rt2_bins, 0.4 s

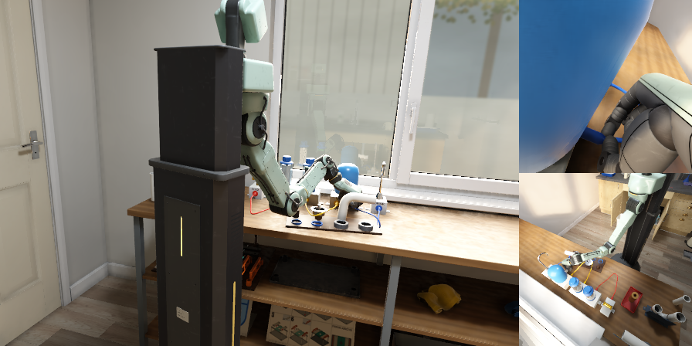R 760 -151 25, 21 -3 -98, 19 -98 7, 0, tips 19 50 127, 25 62 131, 9 54 75, -14 52 67. Base. Camera -767 -610 542, 82 53 -23, 55 -84 4

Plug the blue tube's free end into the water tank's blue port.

0 129 131 129 128 128 128 255 128 128 128 128 128 128 128 128 128 128 128 128 128 128 128
